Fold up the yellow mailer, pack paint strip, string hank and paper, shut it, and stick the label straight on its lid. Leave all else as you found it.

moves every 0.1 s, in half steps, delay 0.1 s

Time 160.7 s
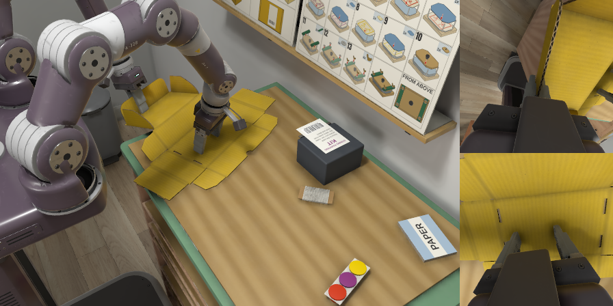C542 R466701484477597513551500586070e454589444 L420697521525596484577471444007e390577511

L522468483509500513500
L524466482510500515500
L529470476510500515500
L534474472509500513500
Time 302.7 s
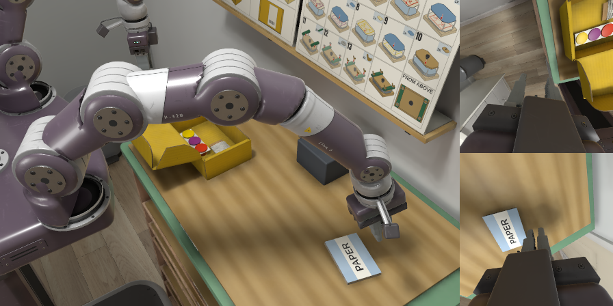C542 R559684392525597506593474526008e487587385 L429663519501600501507501400041e397550491

R470476491496498515540
R466492489496498515529
R464500490497498517531
R464506490495498518500
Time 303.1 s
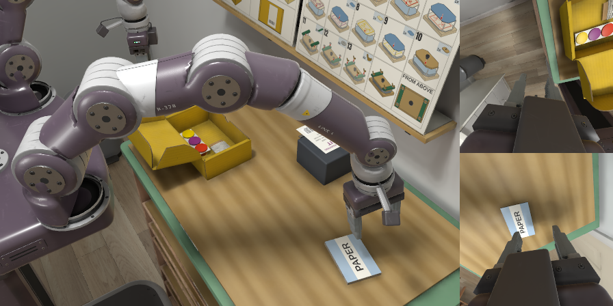C542 R552680389514599504595486528078e486585385 L429663519501600501507501400041e397550491

R468516492494498516500
R475544495496500512500
R481568496498500511500
R489566495
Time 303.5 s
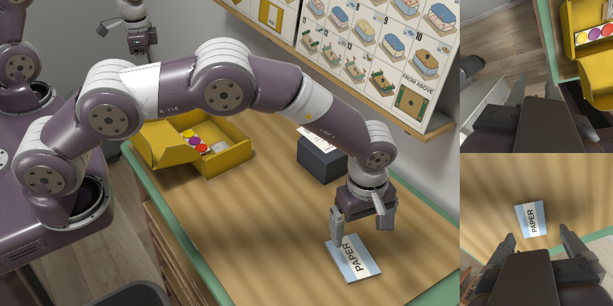C542 R547685388504600501596496529092e487588385 L429663519501600501507501400041e397550491

R496550498499498503500
R497524499
hold
hold
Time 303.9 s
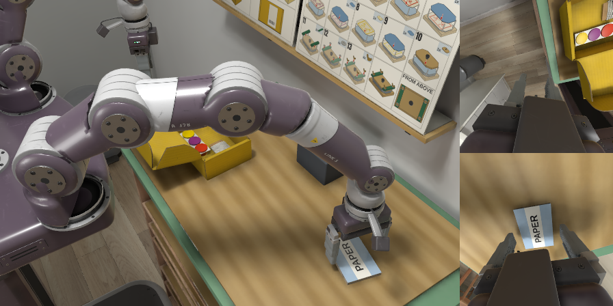C542 R546696387500600500595500530092e490596385 L429663519501600501507501400041e397550491

R498498501
hold
R498504501500502500500
R497514499
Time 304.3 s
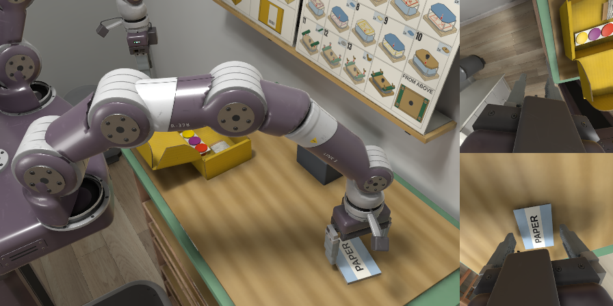C542 R546696388500600500595500530092e490596385 L429663519501600501507501400041e397550491

R497524499
R497524499
R497518499
hold
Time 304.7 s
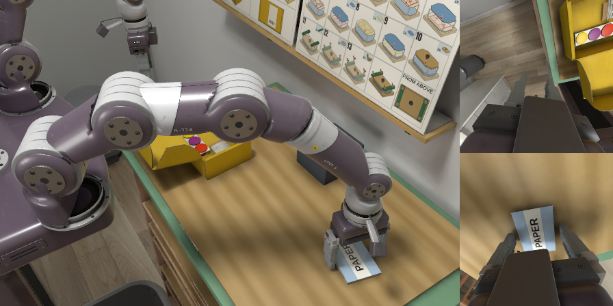C542 R546701387500600500596500529092e491600385 L429663519501600501507501400041e397550491

hold
hold
R498498501500500500476
R498498501
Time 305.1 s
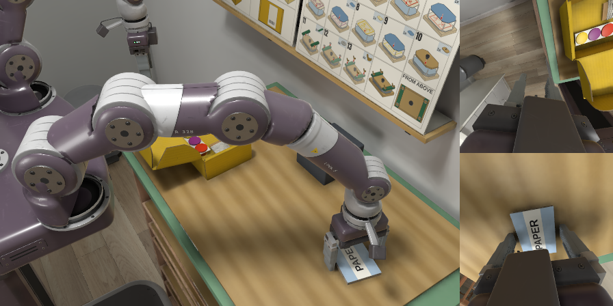C542 R546702387500600500596500529092e491600385 L429663519501600501507501400041e397550491

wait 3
R497496499500500500494
hold
hold
R497484499499500498500
R497458499499500496500
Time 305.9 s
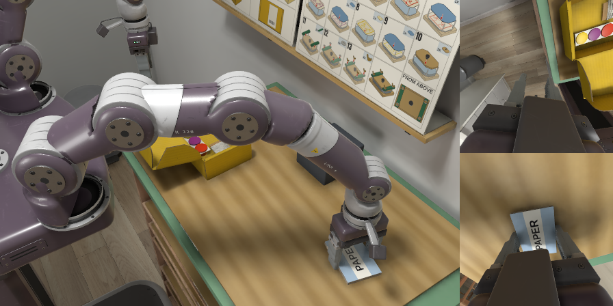C542 R546702387500600500596500529073e491599385 L429663519501600501507501400041e397550491

R495430503499500496500
R491408508501498494500
R476412526501496494500
R452436551501494497500
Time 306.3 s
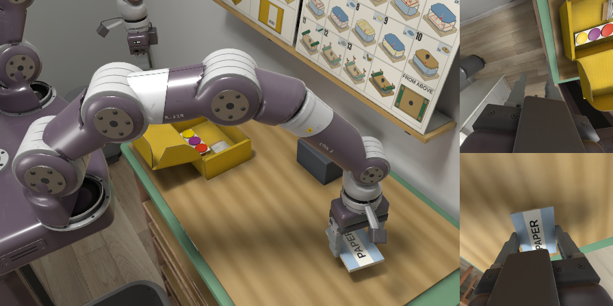C542 R545689388504600500595496529073e487589386 L429663519501600501507501400041e397550491

R437462571498494501500
R429484581499494503500
R426496583501494504500
R424500584502492503500
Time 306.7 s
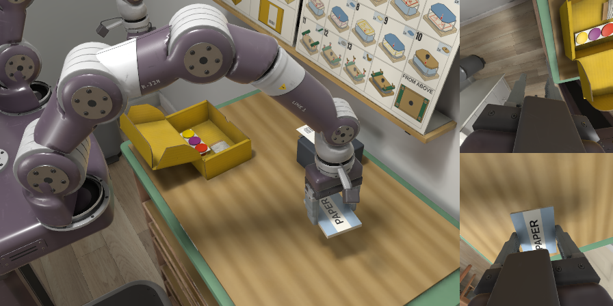C542 R533679402506600499594495534073e478576393 L429663519501600501507501400041e398550491

R424500584501492502500
R426500583501494502500
R426500583501494502500
R424502584501492504500
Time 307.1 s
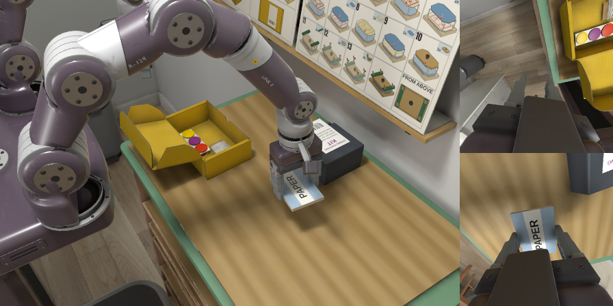C542 R516680422505600500592496539073e468570406 L429663519501600501507501400041e398550491

R424500584501492504500
R424500584501494502500
R425500582501494502500
R426500583502492503500
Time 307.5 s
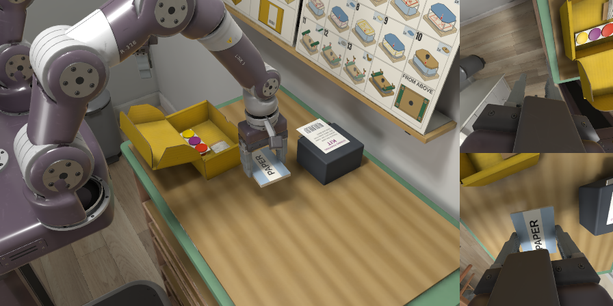C542 R500680440504600500590497544073e460568416 L429663519501600501507501400041e398550491

R426500583502492503500
R426500583501494502500
R426500583501494502500
R426500583502492503500
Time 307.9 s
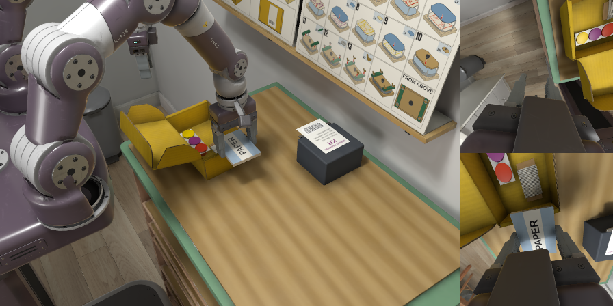C542 R484680458503600500587498548073e452569426 L429663519501600501507501400041e398550491

R427500582502492503500
R428500579501494502500
R437500571501494502500
R450500555
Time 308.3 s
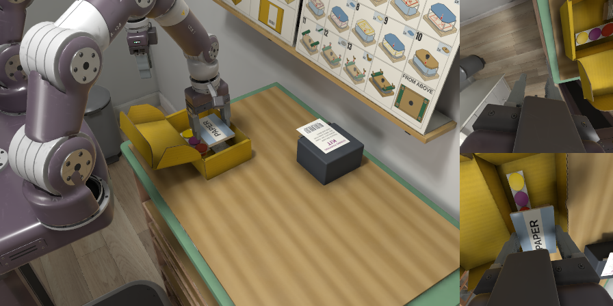C542 R470681474502600500585498552073e446571433 L429663519501600501507501400041e398550491

R467500534501498502500
R486498514501498502500
hold
hold
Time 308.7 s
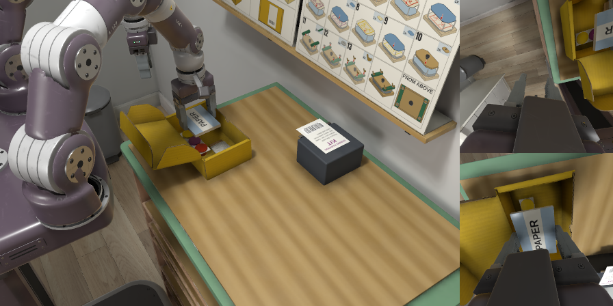C542 R463681482501600500584499554073e442573438 L429663519501600501507501400041e398550491

hold
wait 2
R501498494
hold
hold
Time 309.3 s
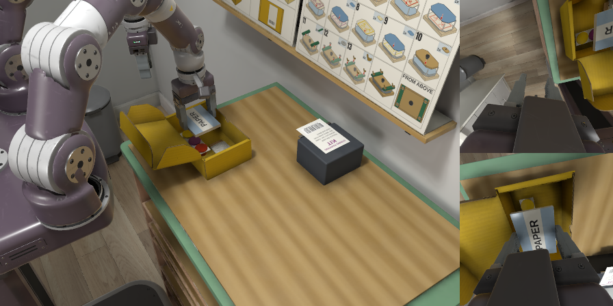C542 R463681482501600500584499554073e442573437 L429663519501600501507501400041e398550491

hold
R500526500
R500552500 L499494498500502500500
R500558500 L499474498500510500500
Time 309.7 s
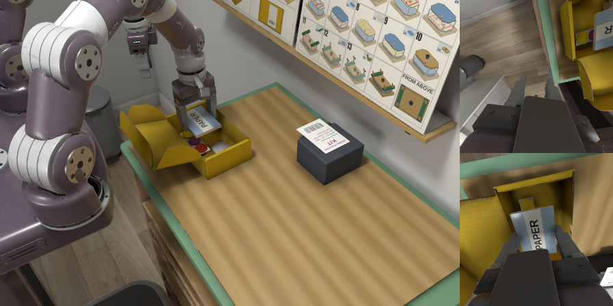C542 R463685482501600500584499554073e444577440 L429663519501600501507501400041e397550491

R499550498 L499450496500518500503
R498538497 L500438478500526500500
R498524497502500499510 L499442460500532500512
R499510496500500500508 L501462437500536500500
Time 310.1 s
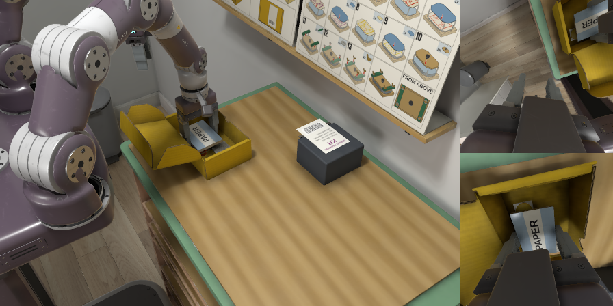C542 R463695482501600500584499554074e445583443 L429653516502600501492501400054e390545483

R501502497 L502484420500538500510
L503496411500538500500
R499494498 L504500408498536501510
R499470498 L503500407498536501500
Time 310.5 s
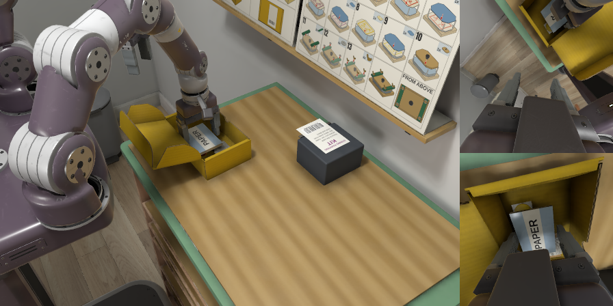C542 R463696482501600500584500554081e445583443 L430650502502600502467502406064e387542476

R501446497502500499496 L502500405498538501511
R505434489501506502500 L502500405497538499500
R511434483501514504490 L501502408497536499509
R515454480501526509500 L503512418497536499500
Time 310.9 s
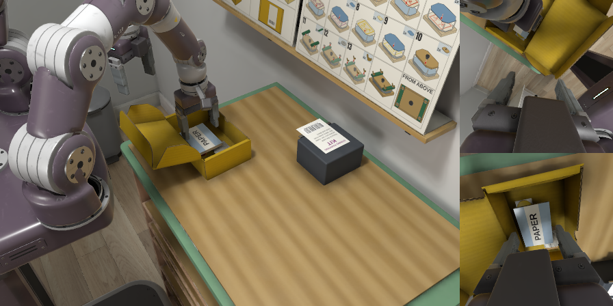C542 R464686481500600501585499553077e444576439 L431650482501600501443502418085e384541469

R517480479501538512490 L504528430498536501500
R520492477501544512500 L503558450498530501500
R524496474500544514490 L501586468497522499500
R525498473500542514500 L499600484499518498500
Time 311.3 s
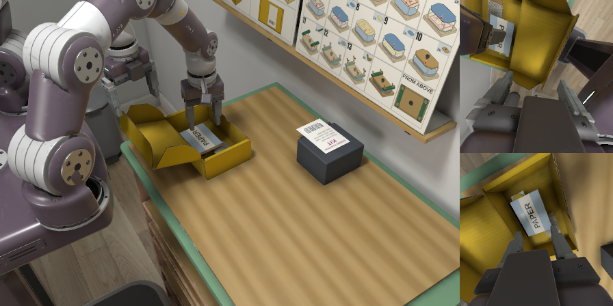C542 R468680477493600502595506529057e447572434 L431657468501600501424501435094e390543466

R524498472502542513489 L500598493499516498500
R523498473501544512500 L498578497499512498500
R523498473501544512490 L497556499499508498500
R524496474502544513500 L497530499
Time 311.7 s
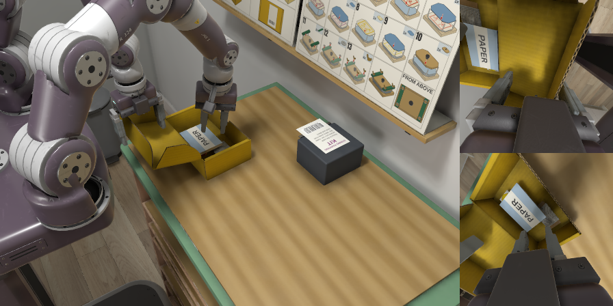C542 R474680471484598507598517493027e455572429 L432678466501600500416501445094e412555466

R524496474502544513490 L497510499
R524498474501542512500
R524498474501542512492
R524498474501542512500
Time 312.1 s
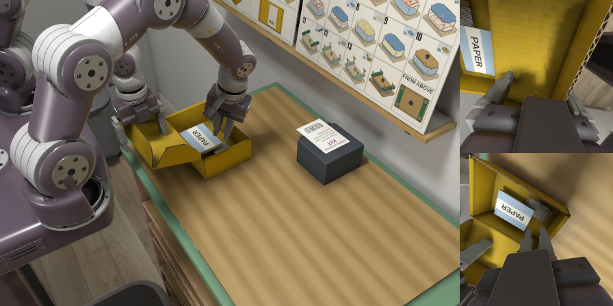C542 R479680466478597514590525465016e459572425 L432681466502600500416501446094e413556466

R524498474502544513493
R520500479503544512500
R516504484504544509500
R509508492506542508500
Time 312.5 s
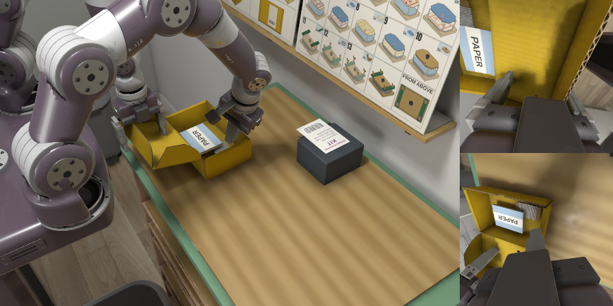C542 R485680460475594525568535436000e464573418 L432681466502600500416501446094e413556466

R502510496507540507500 L497498499
R499506498505526504500
hold
R497500499
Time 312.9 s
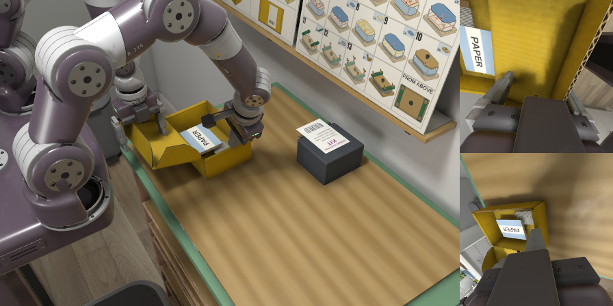C542 R486682460478592533550540423000e465573416 L432681466502600500416501446094e413556466

hold
hold
R496504501
R494510502
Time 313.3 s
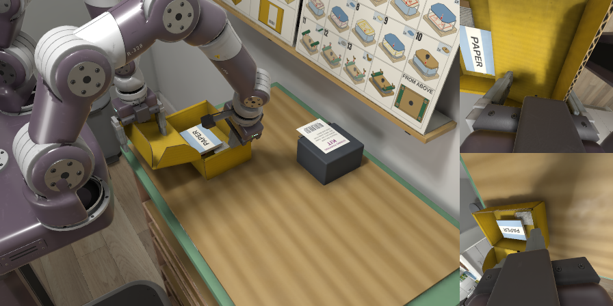C542 R486682460478592534550540423000e465573416 L432681466502600500416501446094e413556466

R496514501
R497516499
R497516499
R497514499
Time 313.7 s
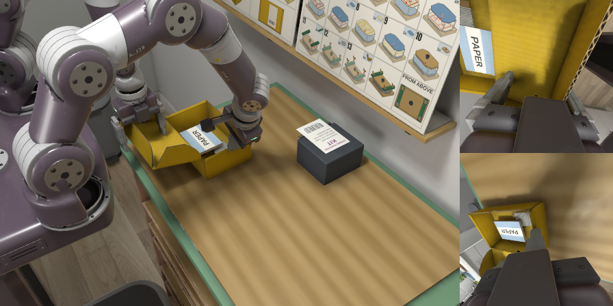C542 R485685460478592533550540423000e466575417 L432681466502600500416501446094e413556466

R499514498 L505500504
R497514499500500500500 L513500508
L514498510500502500500
L514496510
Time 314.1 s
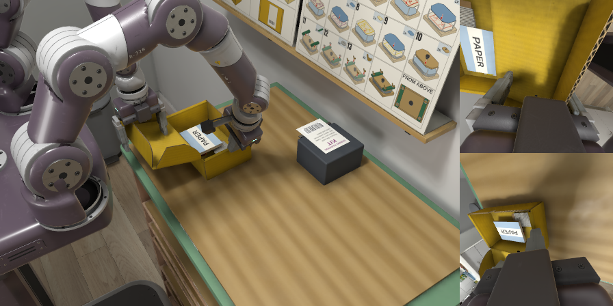C542 R485686460478591534550541423000e466576417 L433681466502600500416501446094e414556466

L514484510
L517468511
L522456514
L531446518
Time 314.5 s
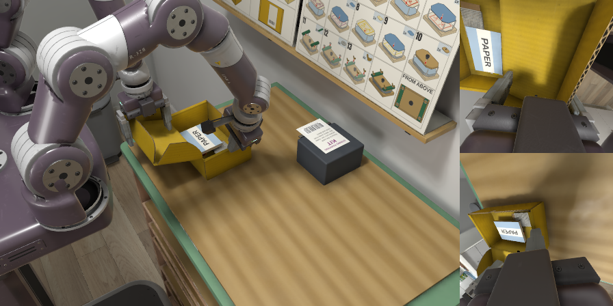C542 R485686460478591535549541423000e466576417 L435677468501600500415501447094e412555468

L544442526
L558442536
L571450544
L579462550
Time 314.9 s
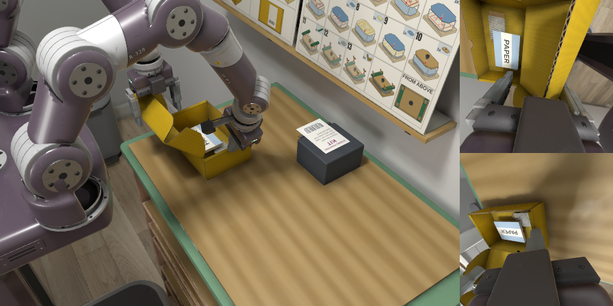C542 R485686460478591535550541423000e466576417 L444665474501600500415501447094e406550470

L583484553
L583502553
L572520546
L558538536
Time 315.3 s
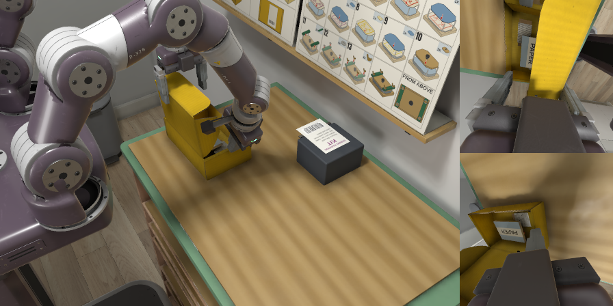C542 R485686460478591534549541423000e466576417 L462659486500600499415499447094e415556476

L544538526
L532530519
L518520512
hold
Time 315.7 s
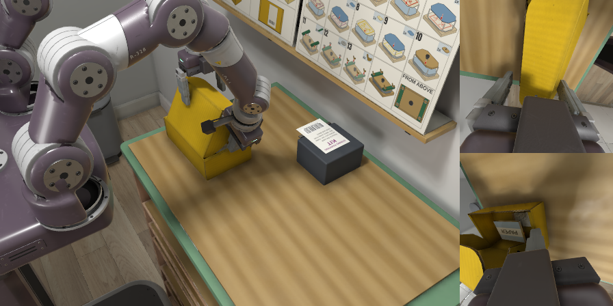C542 R485686460478591534549541423000e466576417 L470666490501600500415500447094e421561479

L500500500502500499500
hold
hold
hold
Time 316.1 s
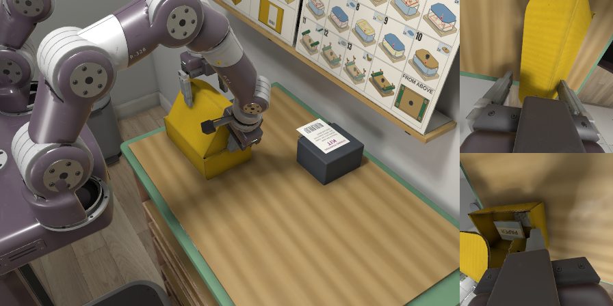C542 R485686460478591534549541423000e466576417 L471667491501600500415501447094e422562479

hold
hold
L503500501
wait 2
L500498500
hold
L495500496500500500469
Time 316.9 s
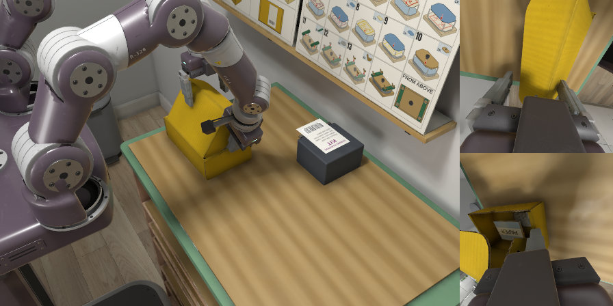C542 R485686460478591534549541423000e466576417 L471667491501600500415501447094e422562479

L486504490
L478506486500498500460
L477508487500498500468
L481506489
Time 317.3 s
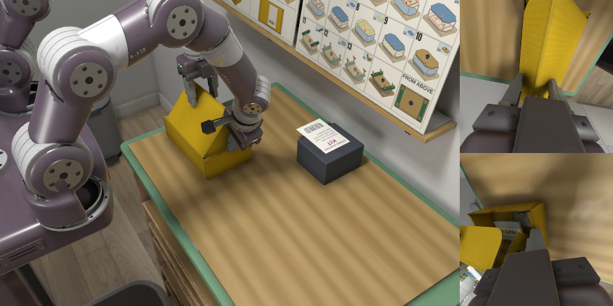C542 R485686460478591534549541423000e466576417 L468668489501600500416501446042e421561478

L491504494
L500510500
L509522506
L514532510500500500505
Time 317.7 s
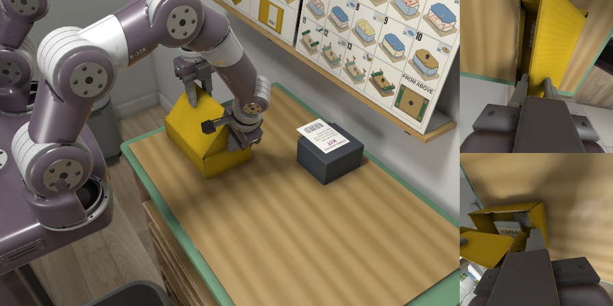C542 R485686460478591534549541423000e466576417 L468670489502600500416502446035e421562478

L513536508
L509536506500500500511
L504536502
L505530504500500500512
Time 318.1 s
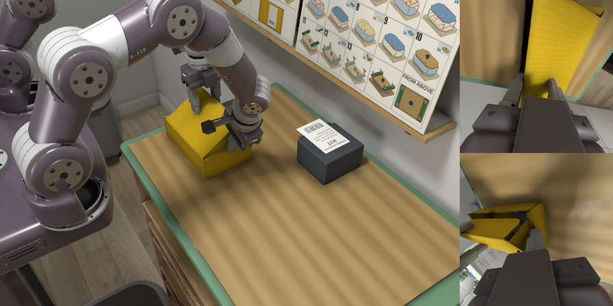C542 R485686460477591534549541423000e466576417 L470676490501600500416501446052e425566479

L510526508
L518516512501500497510
L522512514
L521512513502500499507
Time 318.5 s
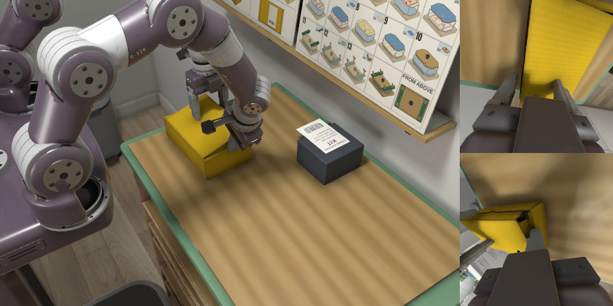C542 R485686460478591534549541423000e466576417 L474681492501600500416501446075e429571481

L514516510
L506518506
L505518504
L504514502
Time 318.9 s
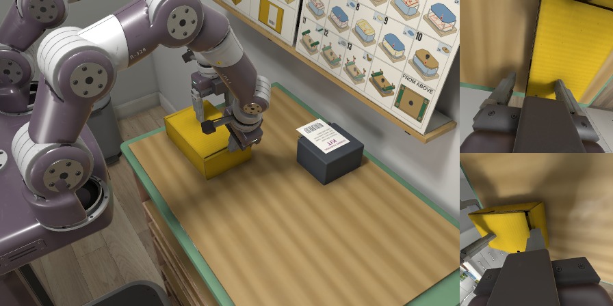C542 R485686460478591534549541423000e466576417 L476684494501600500416501446082e431574482

L501508502
hold
hold
R502488492 L501478502
R507462481498500497510 L504454499501502497485
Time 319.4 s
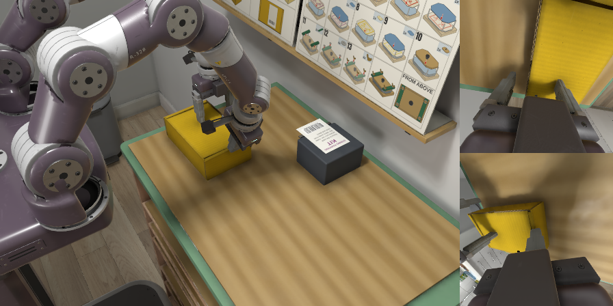C542 R485686460478591534549541423000e466576417 L476685494500600500416500446082e432575482

R511440459496494493508 L517438496503510491500
R508438432491486489516 L534436489507522486471
R507450409486478486500 L555446485510534479500
R508462396481474482519 L571460484511542473485
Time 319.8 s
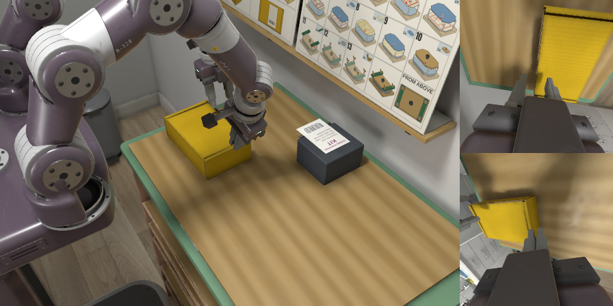C542 R488674449481594529557534425016e462567411 L482672493509600503410509456038e427568480

R511468391478472481500 L574470484513538465500
R511468391478472481510 L568476486513528458500
R509466391478472481500 L559480487513516451500
R507468399479474483500 L550484488512508449500
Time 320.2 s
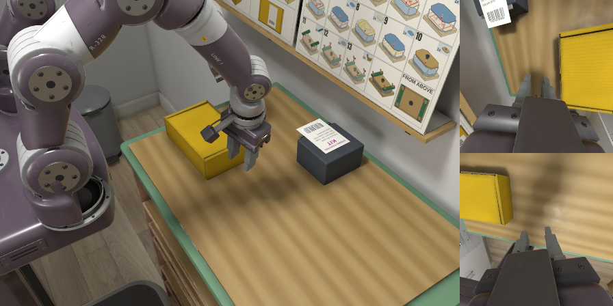C542 R491667426491599512575515435035e456558401 L498666489536593507409537481024e426565476

R504480437485484488500 L529490493507504467500
R502492477 L508498497501500487500
R499498496497498499505 L502502499499500496500
R499496488496496498500 L511500498501502487500
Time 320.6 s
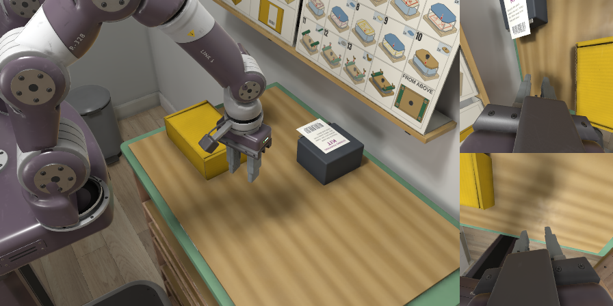C542 R492664415497600504581505442040e451554396 L503664488554584510418555485024e425565475

R499492474495494496500 L521496496505502475500
R499488467494492494500 L524494493507500467500
R499490474494494494500 L532494493508500461500
R499496488496496498500 L542496491508504454500
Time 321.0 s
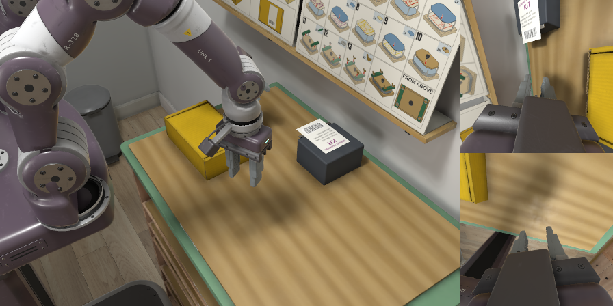C542 R493662409500600501584501446040e449553394 L508663487569571512430570488024e425567474

R501500497 L548500492508504447500
L549500494507504442500
L542502494505514446500
L532502491499532460500
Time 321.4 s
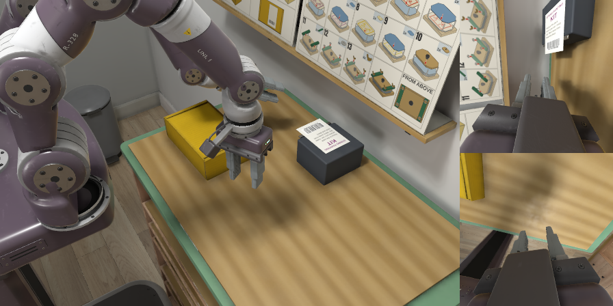C542 R493662409500600500585500447040e449552394 L519663485591539512461592495024e432578474

L522504490494546470500
L516506492493552476500
L514508493493554478500
L513510494494556477500
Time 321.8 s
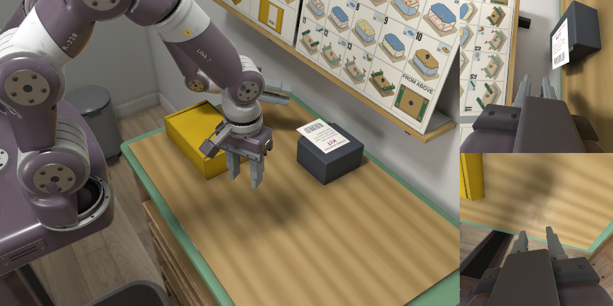C542 R493662409500600500585500447040e449552394 L525664484596518480482598502024e436592484

R497498499 L509512496493556476500
L505514497493554478500
L501530497496544483500
L498554501499522491500
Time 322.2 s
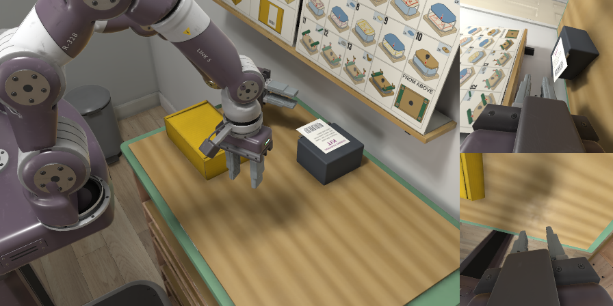C542 R493662409500600500585500447040e449552394 L527669482581500441500600501024e439616498

L501566504
L501560502
L497546499500500500500
L497522499
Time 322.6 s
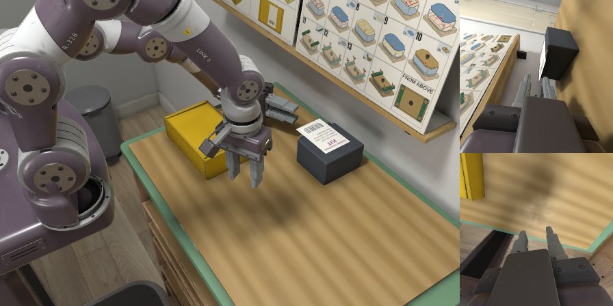C542 R493662409500600500585500447040e448552394 L528681483579499439502600501024e438632499

hold
hold
hold
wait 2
R497498502 L496498501
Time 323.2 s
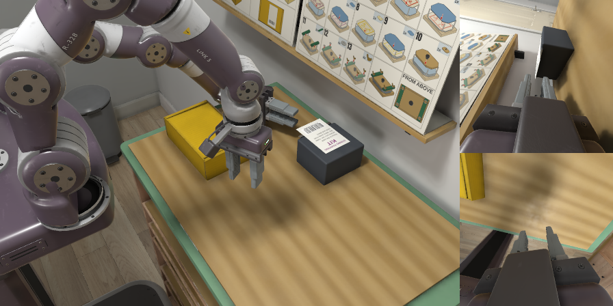C542 R493662409500600500585500447040e449552394 L528682483579499439502600501024e438633499

hold
R497498499
hold
hold
L513496487
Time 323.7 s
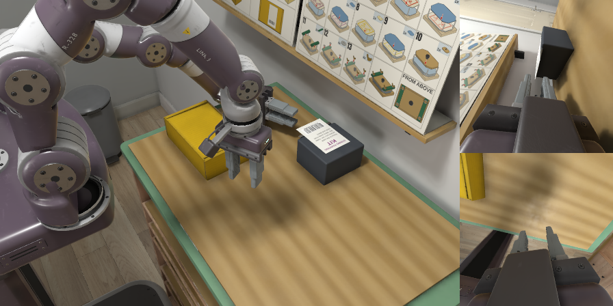C542 R493662409500600500585500447040e449552394 L527682483579499439502600501024e438633499

L524496474
L525496473
L522498478500500500500
L518496483
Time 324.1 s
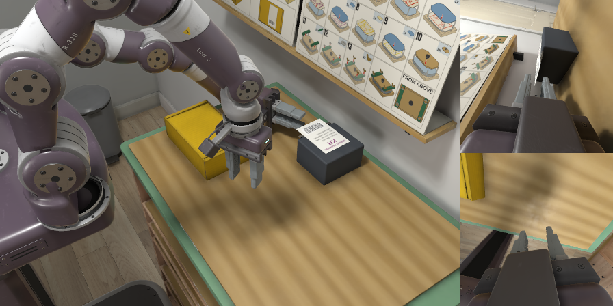C542 R493662409500600500585500447040e449552394 L533681478579499438502600501024e440636495

L514498488
L507496493
hold
hold
